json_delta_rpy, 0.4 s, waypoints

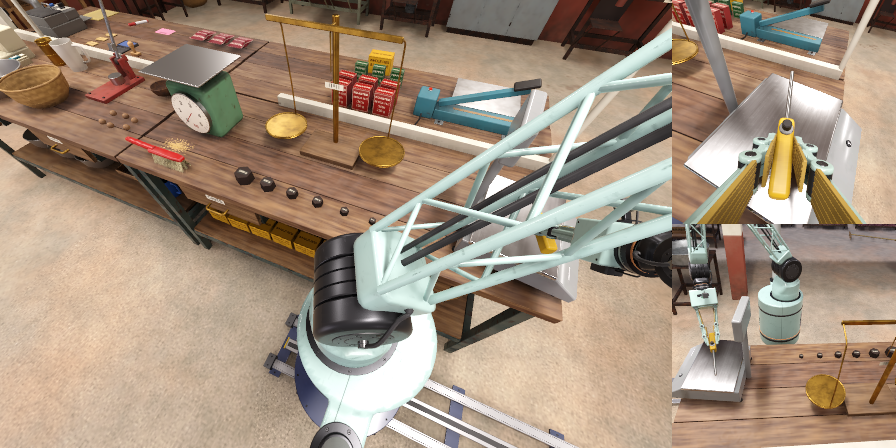R -358 -420 174, 15 -65 -75, -97 -23 0, 27. Base. Camera 8 144 748, 22 -52 -82, -92 -39 0

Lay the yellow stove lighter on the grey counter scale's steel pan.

{"arm": {"position": {"x": 0.1, "y": -1.0, "z": -7.9}, "rotation": {"roll": -0.2, "pitch": 0.1, "yaw": -0.8}, "grip": 0.01}, "base": {"forward": -0.1, "left": -0.1, "turn_left": 0.0}}
